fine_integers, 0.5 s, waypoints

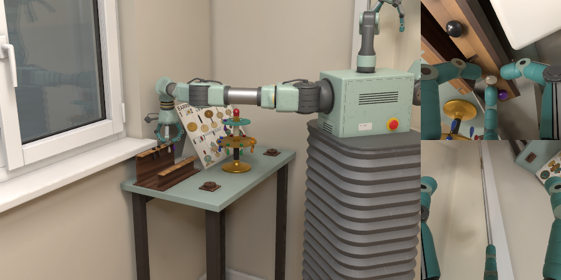R 205 -160 616, 42 0 -91, 65 70 30, 142, tips 0 -82 147, 71 41 147, -71 41 147. L 473 630 124, 0 0 -100, 71 70 0, 28, tips 0 22 132, 19 -11 132, -19 -11 132. Base. Camera -1546 959 729, 93 -24 -28, -25 -97 -2
20523,-16006,61578,10637,25161,2314,14210,0,-8182,14668,7072,4081,14673,-7071,4081,14674,47349,62958,12427,12111,28979,13,2839,0,2226,13237,1933,-1097,13238,-1927,-1081,13225,0,0,0

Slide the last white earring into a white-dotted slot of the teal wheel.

20554,-15916,61579,10653,25201,2326,14210,0,-8180,14669,7068,4079,14675,-7068,4079,14675,47409,62783,12225,12076,29027,-110,1663,0,1483,13226,1358,-791,13220,-1343,-777,13219,5,-18,-6
